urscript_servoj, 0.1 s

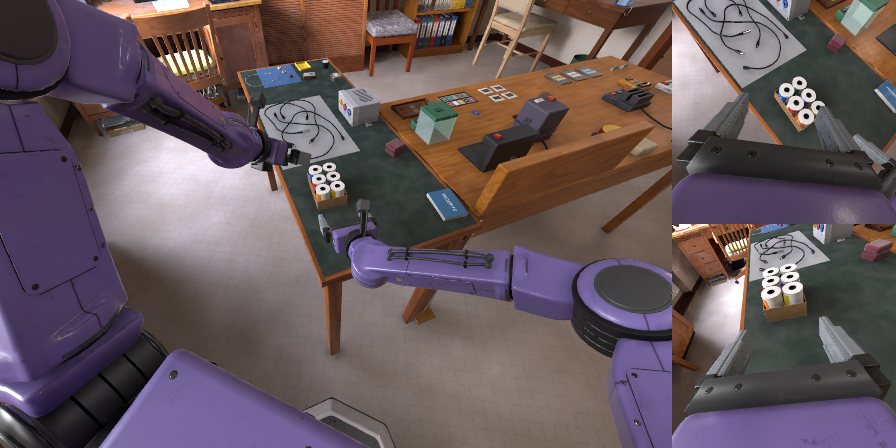R joints 91 0 62 89 -8 51 95, 547 199 65, 71 59 -38, 64 -77 0, 94. L joints 158 11 -15 117 -59 18 -147, 587 360 184, 76 -2 -64, -3 -100 0, 94. Torso joints 674. Camera 120 30 604, 58 25 -78, 40 -92 0
servoj([1.5938, -0.0075, 1.0763, 1.5477, -0.1403, 0.8988, 1.6568]) # right
rq_move(1) # right
servoj([2.7585, 0.1841, -0.2665, 2.0484, -1.0338, 0.3061, -2.5576]) # left
rq_move(0) # left
set_torso([0.674])

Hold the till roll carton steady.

halt
